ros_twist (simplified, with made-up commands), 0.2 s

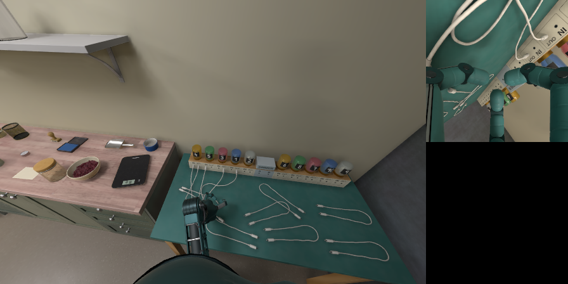R 410 -191 69, 41 -71 -57, 46 -37 81, 22, tips 0 -20 137, 17 10 136, -17 10 136. Base. Head -23 43. Camera 106 -32 801, 68 -28 -68, -39 -92 0

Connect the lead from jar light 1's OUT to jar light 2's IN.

twist: {linear: {x: 0.010, y: 0.001, z: -0.008}, angular: {x: -0.05, y: 0.34, z: 0.62}}
gripper: {position: 0.022}
thumb: {thumb_x: 0.000, thumb_y: 0.000, thumb_z: 0.000}
index: {index_x: 0.000, index_y: 0.000, index_z: 0.000}
middle: {middle_x: 0.000, middle_y: 0.000, middle_z: 0.000}
cmd_vel: {linear: {x: 0.000, y: 0.000}, angular: {z: 0.00}}
head: {pan: 0.00, tilt: 0.00}
